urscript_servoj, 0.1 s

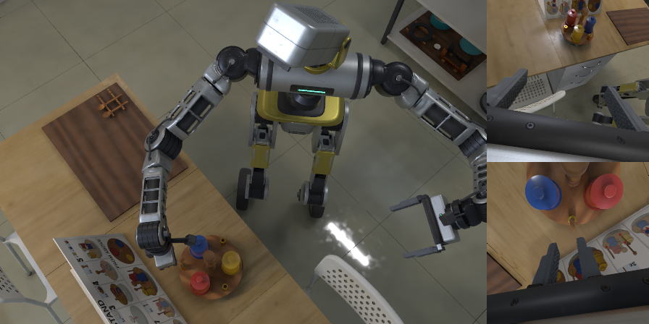R joints 60 38 -38 63 -120 106 -102, 539 -344 183, -5 12 -99, 92 39 0, 27. L joints 59 60 -31 93 -66 89 -43, 467 248 380, 16 -75 -65, -97 -24 3, 110. Torso joints 432. Base. Camera 864 -127 1511, -43 -3 -90, -10 99 2
servoj([1.0450, 0.6599, -0.6610, 1.0923, -2.0865, 1.8543, -1.7797]) # right
rq_move(193) # right
servoj([1.0283, 1.0473, -0.5364, 1.6303, -1.1500, 1.5481, -0.7456]) # left
rq_move(0) # left
set_torso([0.432])
set_base([0.000, 0.000, 0.0000])

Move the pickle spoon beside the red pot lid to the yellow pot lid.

servoj([1.0398, 0.6465, -0.7266, 1.1917, -2.1538, 1.8317, -1.7939]) # right
set_base([0.000, 0.000, 0.0002])
